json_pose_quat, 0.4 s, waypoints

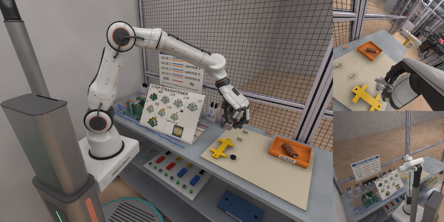R 377 -536 206, 3 9 -100, -23 -97 -9, 31, tips 22 42 176, 34 94 177, 9 94 178, -14 60 80, -31 59 73. Base. Camera -408 -561 640, 80 39 -45, 43 -90 -2
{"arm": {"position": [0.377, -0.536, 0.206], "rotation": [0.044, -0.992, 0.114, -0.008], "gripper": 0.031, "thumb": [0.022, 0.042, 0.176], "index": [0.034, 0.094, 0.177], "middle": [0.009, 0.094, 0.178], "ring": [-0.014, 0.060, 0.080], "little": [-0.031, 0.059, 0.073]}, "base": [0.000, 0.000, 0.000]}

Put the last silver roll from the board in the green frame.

{"arm": {"position": [0.407, -0.391, 0.245], "rotation": [0.049, -0.992, 0.118, -0.004], "gripper": 0.016, "thumb": [0.027, 0.086, 0.158], "index": [0.031, 0.073, 0.170], "middle": [0.008, 0.071, 0.168], "ring": [-0.014, 0.061, 0.080]}}
